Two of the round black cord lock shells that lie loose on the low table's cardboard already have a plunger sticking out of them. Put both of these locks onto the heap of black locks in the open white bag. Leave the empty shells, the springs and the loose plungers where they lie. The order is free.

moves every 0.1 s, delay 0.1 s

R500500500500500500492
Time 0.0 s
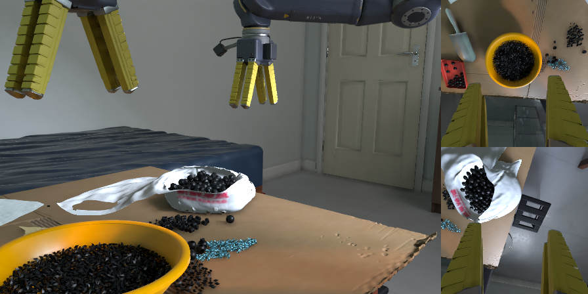C509 R520519509500600500554500584110e606459502 L457505381500600500554500584110e495453304

R498503493500501500500
R496507483500502500477
R493512470500503500500
R491516460500504500464
R489519453500505499500
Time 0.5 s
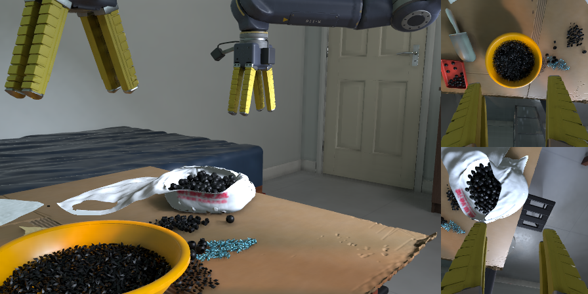C509 R518522500500600500557500582092e604461500 L457505381500600500554500584110e495453304

R488519451499505499471
R488519451499505500500
R489520452500505500477
R489521451500506500500
R488521452500506500478
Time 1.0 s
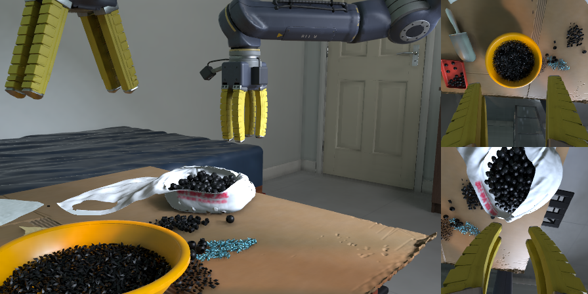C509 R511534471501600499565500576041e595470484 L457505381500600500554500584110e495453304

R490526455499505500500
R491532460499504500492
R493538472500503500500
R496543485
R499538495
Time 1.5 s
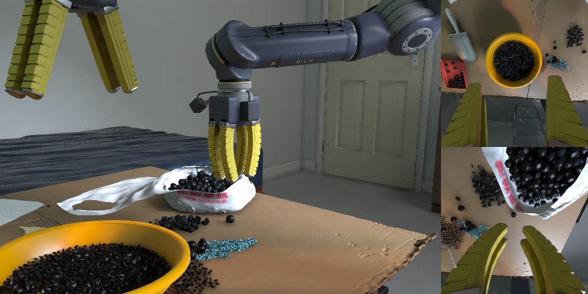C509 R506552454502600499570499571028e589476468 L457505381500600500554500584110e495453304

R500528499
R500517501
R500509501
hold
R500501500
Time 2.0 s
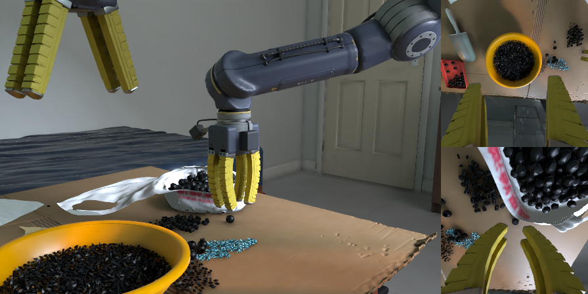C509 R506561453502600499570500571028e588478463 L457505381500600500554500584110e495453304

hold
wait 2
R500501500
R500508500
R501516500
R501519500
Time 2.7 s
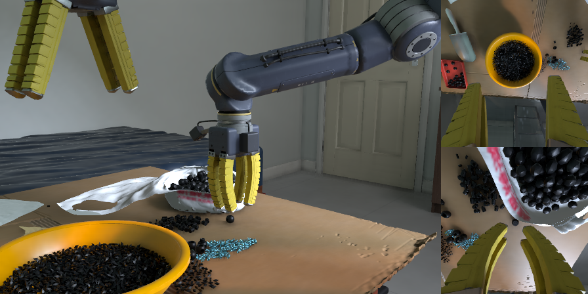C509 R507564453501600499570500571028e587478462 L457505381500600500554500584110e495453304

R501518501
R500514500
R500510500
R500505500
R500503500500500500497
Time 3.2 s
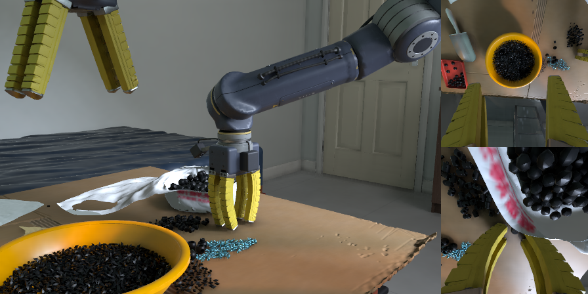C509 R507571453502600499570500571028e585478458 L457505381500600500554500584110e495453304

hold
hold
hold
R501502500
hold
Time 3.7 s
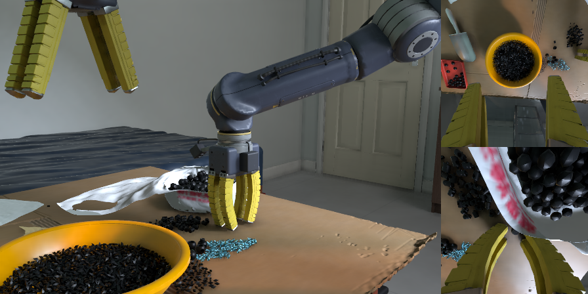C509 R507571453501600499570500571027e585478457 L457505381500600500554500584110e495453304

hold
hold
R501501500
R501501500500500500490
R501501500500500500490
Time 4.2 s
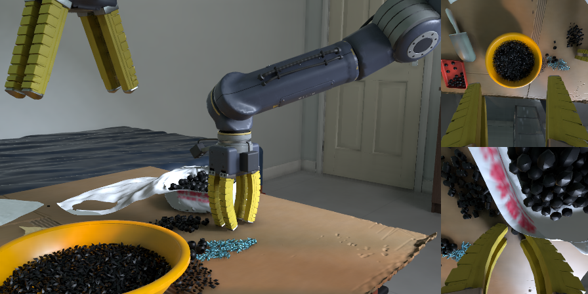C509 R507571453501600499570500571027e586479458 L457505381500600500554500584110e495453304

R501501500500500500490
hold
R500501500500500500487
R500500500
hold
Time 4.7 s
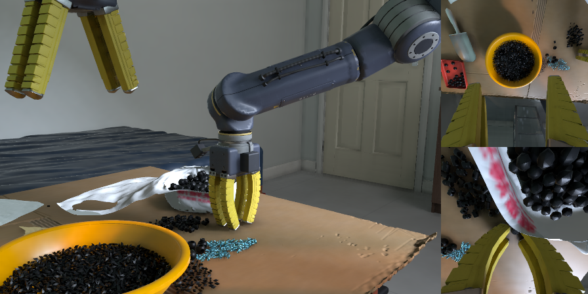C509 R507571453501600499570500571018e586479458 L457505381500600500554500584110e495453304

hold
hold
hold
hold
R500499500500500500496
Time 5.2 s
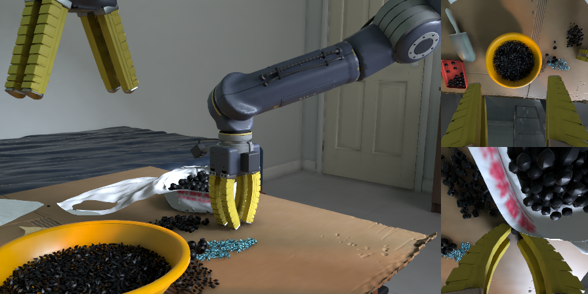C509 R507571453501600499570500571014e586479458 L457505381500600500554500584110e495453304

R500496500
R500492500
R500487501
R500481501
R500479500
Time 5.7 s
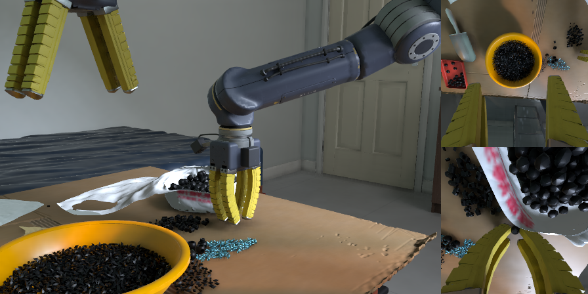C509 R507567453501600499570500571014e587479460 L457505381500600500554500584110e495453304

R500486500
hold
hold
hold
R500489500
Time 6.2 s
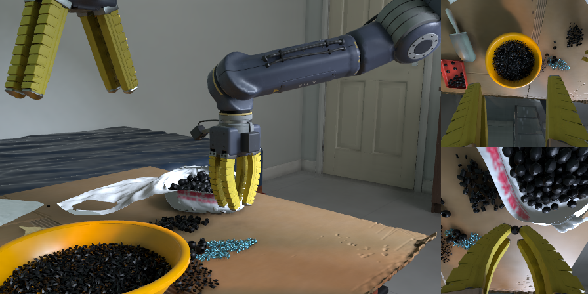C509 R507562453501600499570500571014e589479463 L457505381500600500554500584110e495453304

R500476500500499500500
R498463504501497501500e504491521
R495459510501496502500
R488465524501495503500
R482478538502493504500
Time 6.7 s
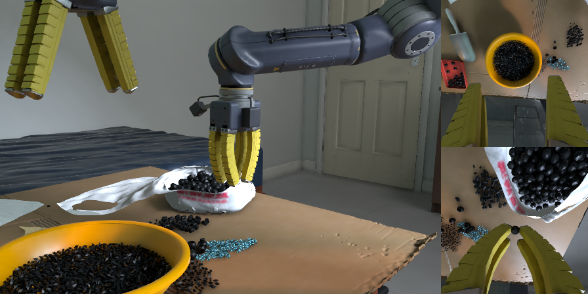C509 R506548455498600501568501574014e591476471 L457505381500600500554500584110e495453304

R478490546503492505500
R478499547503492506500
R479511544503493506500
R482523539503494506500
R488532524503495505500
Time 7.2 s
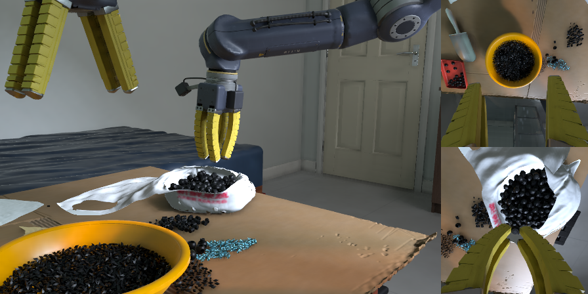C509 R495544478490599503557503582014e585467475 L457505381500600500554500584110e495453304

R495536510
R498531502502498502500
R499521500
R500510500
hold
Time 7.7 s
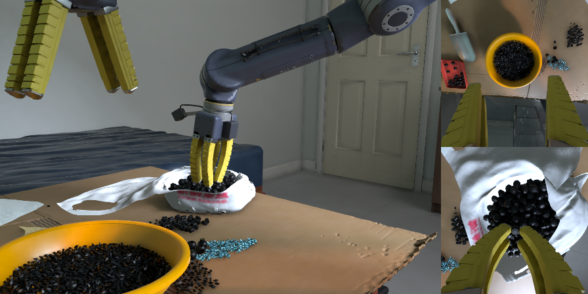C509 R492559484485599505552503585014e577465463 L457505381500600500554500584110e495453304

hold
hold
hold
R500502499
hold
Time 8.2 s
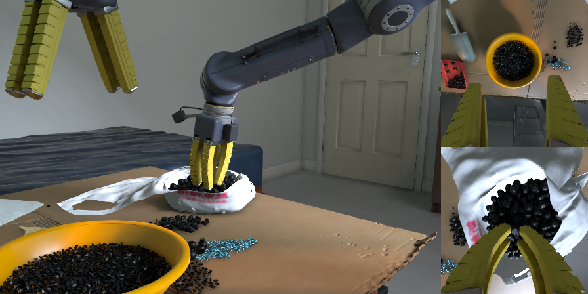C509 R492560484485599506552503585014e577466463 L457505381500600500554500584110e495453304

hold
hold
hold
hold
hold
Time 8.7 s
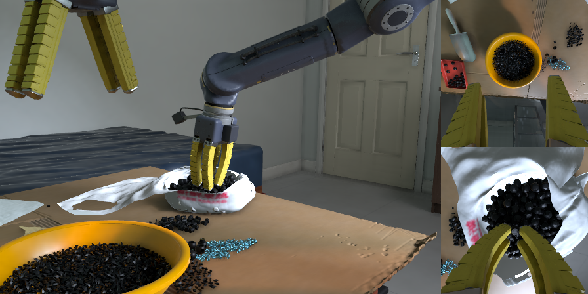C509 R492560484485599506552503585014e577465463 L457505381500600500554500584110e495453304

hold
R500500500500500500513
hold
hold
hold
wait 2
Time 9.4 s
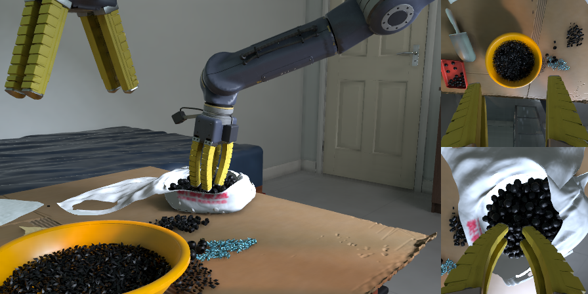C509 R492560484485599506552503585027e577465463 L457505381500600500554500584110e495453304

hold
R500501500
hold
hold
hold
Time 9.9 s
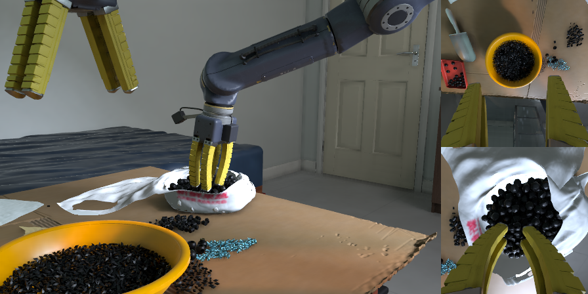C509 R492560484486599505552503585027e577465463 L457505381500600500554500584110e495453304

hold
hold
R500499500 L500501501500501500496
R500490500 L503503504500504500500
R501478501 L507506508500509500490
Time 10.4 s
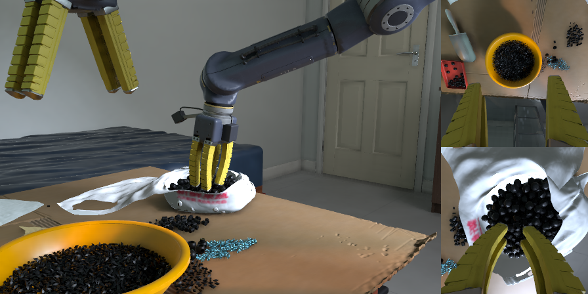C509 R492559484486599506552503585028e577465463 L457505381500600500555500584110e495453304

R505465505e524503536 L511509512501514499500
R512459508 L512512515501517499487
R525466517 L513514516501518499500
R537479524 L514514516500519499492
R544489529 L514513517500519499500
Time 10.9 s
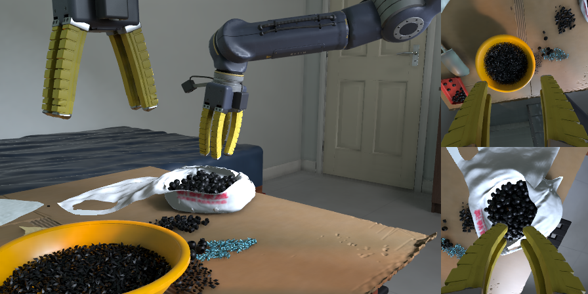C509 R502541490485599506552502585028e596469486 L464512389502600501578498562087e497459310

R544493530 L513513517501519500492
R545496530 L514513516501519500500
R545496530e545499531 L514513516501518499492e507514514
R545496530 L514513517501518499500
R543496529 L513514517501519499492
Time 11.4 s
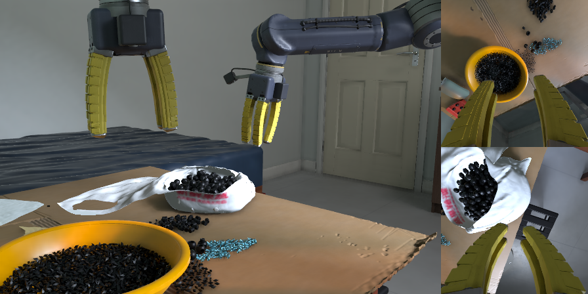C509 R523538504485599506552503585028e615471499 L471518397504600501594496535073e500464316

R535497524 L514514516501519499500
R525497518 L514513516501518499492
R514499509 L513513516501518500500
L513513517501519500492
L514514517501519499500
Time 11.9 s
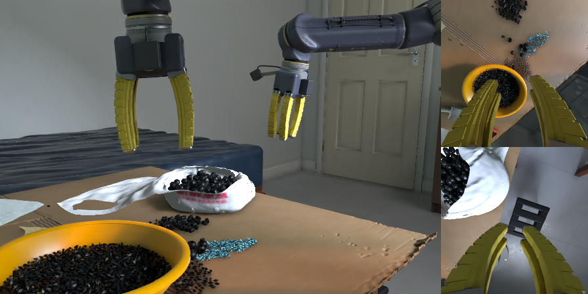C509 R537537514485599506552503585028e632469508 L479526407506600501600494497053e504471325

L514513517501519499492
L514513516501519499500e509511517
L514513516501519499492
L514514516501518500500
L513514517501518500492
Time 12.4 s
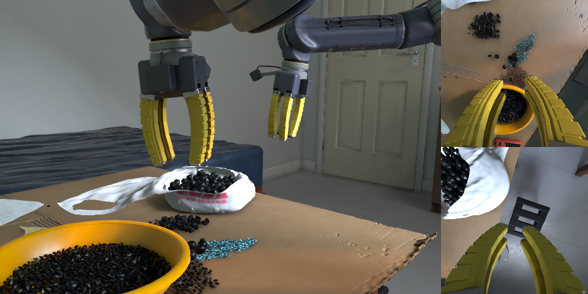C509 R537537514485599506552503585028e631469508 L485532415508600500594492466039e507475332

L513516517501519499500
L513518516501519499492
L514524516501519500500
L513530516501517500497
L510538512501512500500
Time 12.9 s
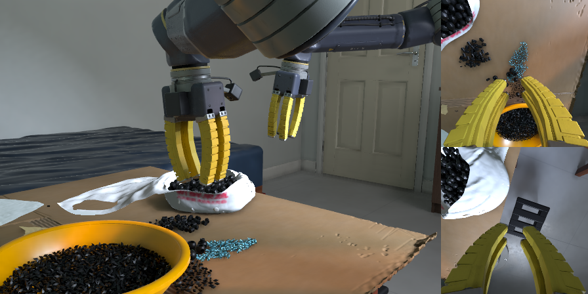C509 R537537514486599506552503585028e631469508 L492543424509600499576492435024e512479342

L505542506500507500500
L502536502
L501525501501501501500
L500514500
L500506500
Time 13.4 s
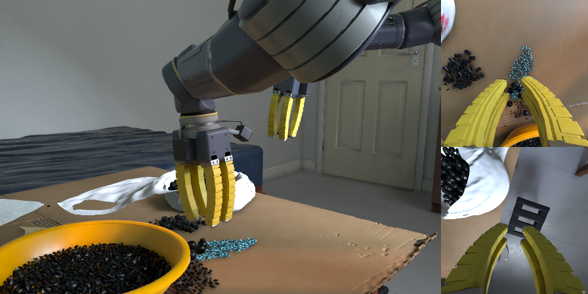C509 R537537514485599506552503585028e631469508 L495560426510599498569492428024e520484349

L499502500
hold
hold
hold
L500507499
L500514499
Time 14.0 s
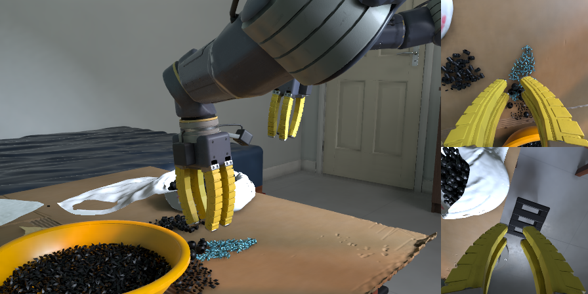C509 R537537514485599506552503585028e631469508 L495561426509600498569492428024e520485349

L500518499
L500517499
L500514499
L500509499
L500505500
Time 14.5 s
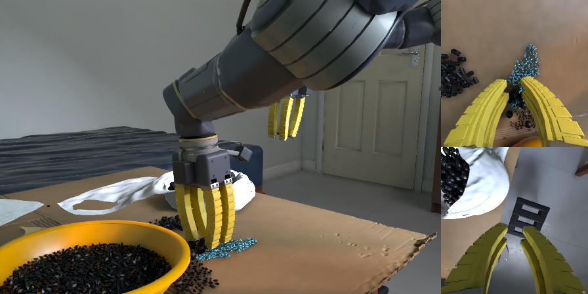C509 R537537514485599506552503585028e631469508 L494569426509600498569492428024e522486351

hold
hold
L500501499500500500486
hold
hold
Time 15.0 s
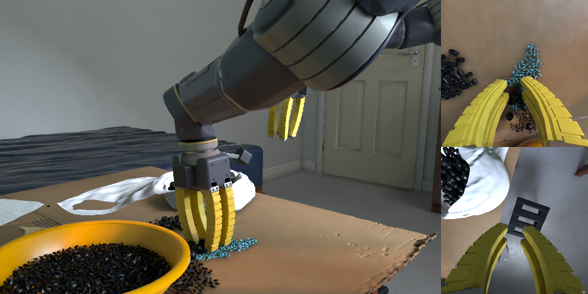C509 R537537514485599506552503585028e631469508 L494570426509600498569492428024e523486352

hold
hold
hold
hold
L500501500
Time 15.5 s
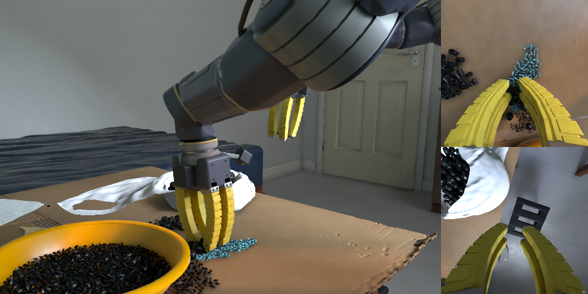C509 R537537514485599506552503585028e631469508 L494570426509600498569492428014e523486352

L500499500500500500495
L500494500
L500488500
L500481500
L499479500
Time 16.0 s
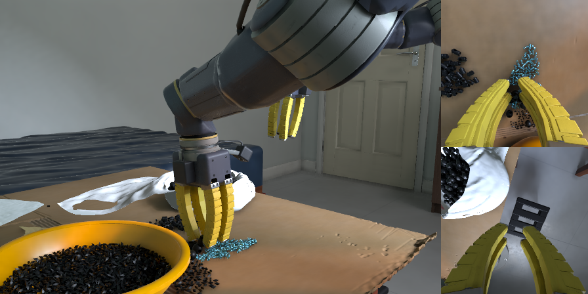C509 R537537514485599506552503585028e631469508 L495568426509600498569493428014e522486350

L499486500
L500495500
hold
L500500500
L500498500
L500488500501498500500
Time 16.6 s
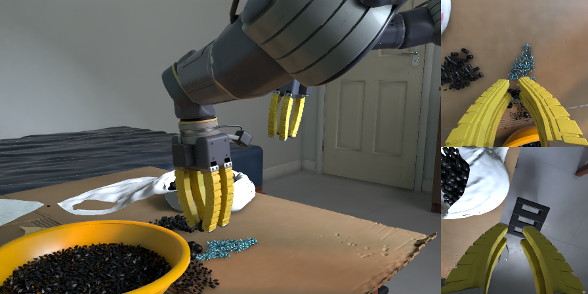C509 R537537514485599506552503585028e631469508 L494562426509600498569492428014e520485348

L500476501502495501500
L500463506503491501500
L500457514505487501500
L499465527506485502500
L498479540506483502500
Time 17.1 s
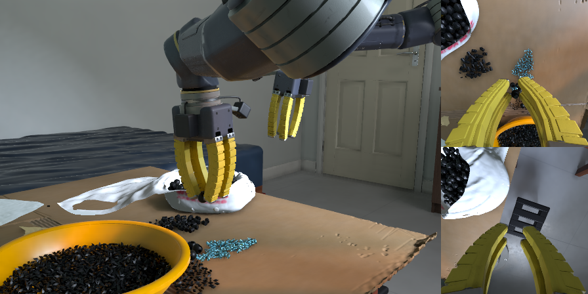C509 R537537514485599505552503585028e631469508 L494547429507600505578498437014e517483344

R500500500 L498491551506482502500
L498497554507482503500
L499499555508482504500
L498500556508482504500
L498499556508482504500
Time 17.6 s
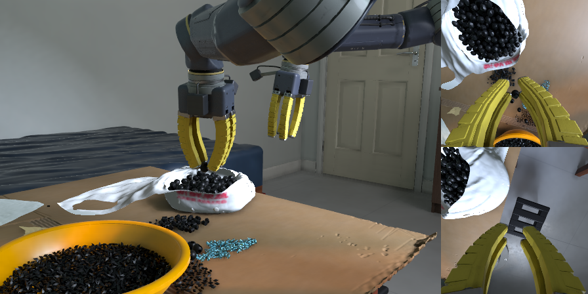C509 R537537514485599506552503585028e631469508 L493542454500599517594506466014e521480362

L498501555508482504500
L498506552508482504500
L498514547507483504500
L499526532506486504500
L499535517505489504500
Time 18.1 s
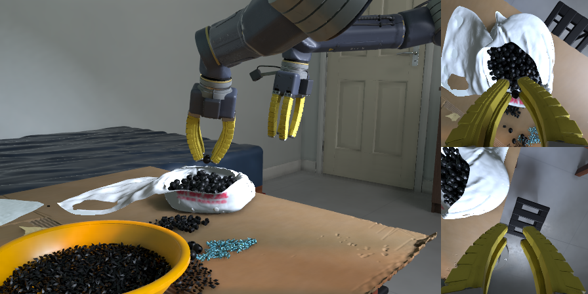C509 R537537514486599506552503585028e631469508 L492546484487595528599514501014e533470391

L499533505504493503500
L499522501502496502500
L499512499501498501500
L500504500
hold
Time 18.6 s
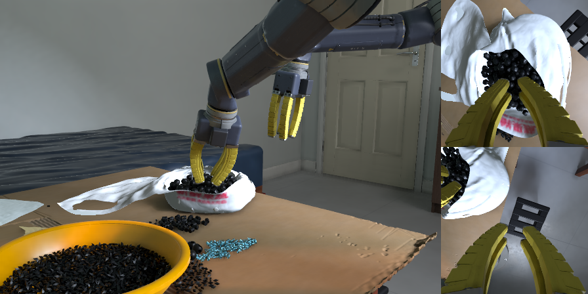C509 R537537514485599506552503585028e631469508 L492558486481593530598516512014e538468397

hold
hold
hold
hold
hold
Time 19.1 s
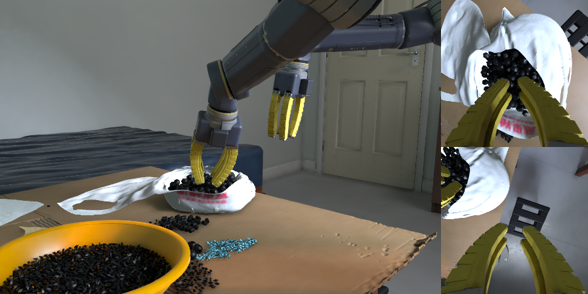C509 R537537514485599506552503585028e631469508 L492558486481593530598517512014e539469397

hold
hold
hold
hold
L500500500500500500513
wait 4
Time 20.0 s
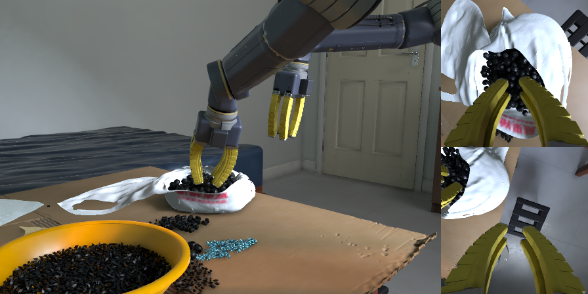C509 R537537514485599506552503585028e631469508 L492558486481593530598517512028e538469397

hold
hold
hold
hold
hold
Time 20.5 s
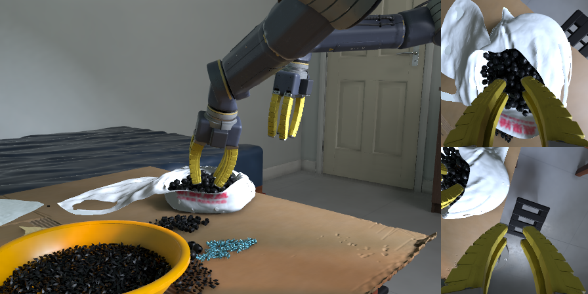C509 R537537514485599506552503585028e631469508 L492558486481593530598517512028e538469397

hold
hold
L500489500
L500477499499499499500
L500468491497499499500
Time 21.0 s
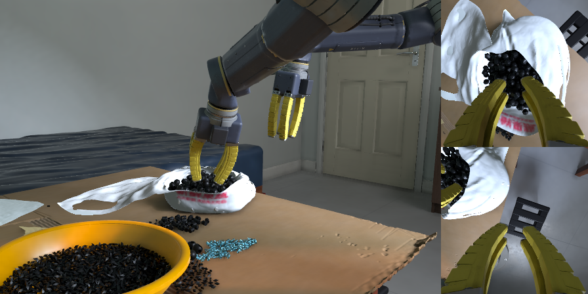C509 R537537514485599506552503585028e631469508 L492555486480593530598517512028e538470395

L501464482496499498500
L502472467495498498500
L502485454494498497500
L503496447494498497500
L502500446494498497500e491520457
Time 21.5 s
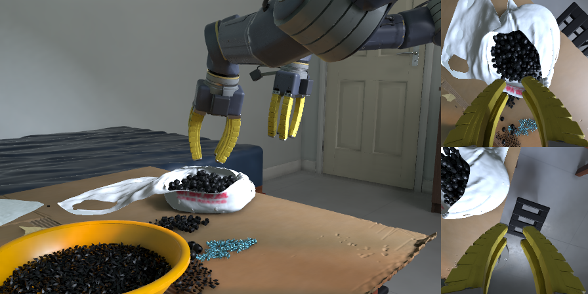C509 R537537514485599505552503585028e631469508 L493541467483596521598514514028e530482373

L503502446493498497500e492516459
L502501446493498497500
L503501446493497497500
L503502446493497497500
L503508448493498497500
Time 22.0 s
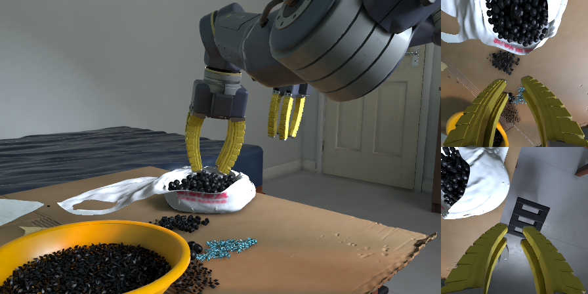C509 R537537514485599505552503585028e631469508 L495541441486598511598512517028e527489354

L503516452494498497500
L503529466
L503539482497499499500
L502536493
L501524499
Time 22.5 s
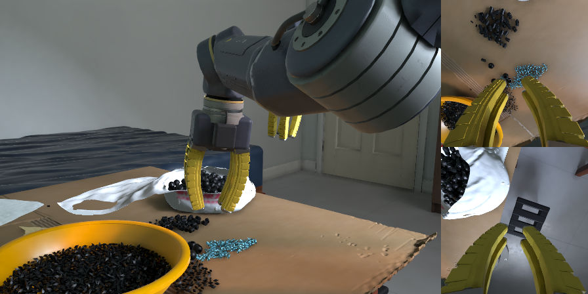C509 R537537514485599506552503585028e631469508 L496556424489599503598511518028e530495340

L501513500
L501507500
hold
hold
hold
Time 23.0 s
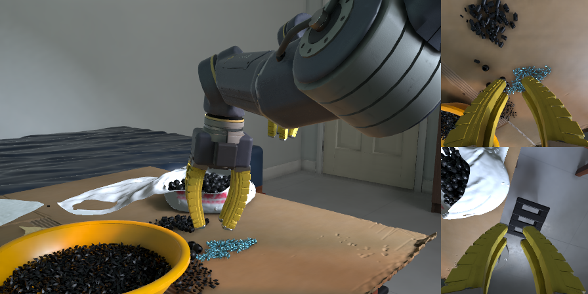C509 R537537514485599506552503585028e631469508 L496560424489599503598511518028e530495340

L501505500
L501511500
L501515501
L500515501
L499511500
L497506499
